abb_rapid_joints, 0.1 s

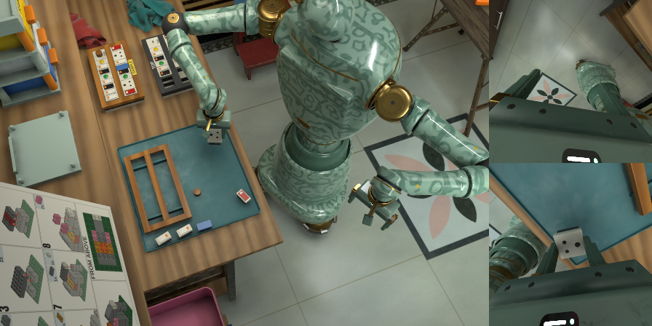R joints 96 48 -98 123 -130 99 4, 415 -186 872, 2 -1 -100, 68 -74 2, 48. L joints 63 93 -43 135 138 -118 83, 329 379 987, 0 0 -100, 0 -100 0, 110. Torso joints 269. Base. Camera 929 444 2214, -34 -32 -89, -70 72 1
T_ROB_R: MoveAbsJ [95.7,47.8,-98.1,123.1,-130.4,98.9,3.5], vmax, fine, tool0;
T_ROB_R: g_MoveTo 47.8;
T_ROB_L: MoveAbsJ [63.0,92.9,-42.8,135.0,138.1,-117.9,83.0], vmax, fine, tool0;
T_ROB_L: g_MoveTo 110.0;
Set_torso [269.4];
Set_base [0.0,0.0,0.0];

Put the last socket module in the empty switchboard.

T_ROB_R: MoveAbsJ [96.9,60.3,-100.5,128.3,-130.3,97.1,-6.8], vmax, fine, tool0;
T_ROB_R: g_MoveTo 36.7;
T_ROB_L: MoveAbsJ [63.0,92.8,-42.7,135.1,138.1,-118.0,83.2], vmax, fine, tool0;
Set_base [0.0,-0.1,0.0];
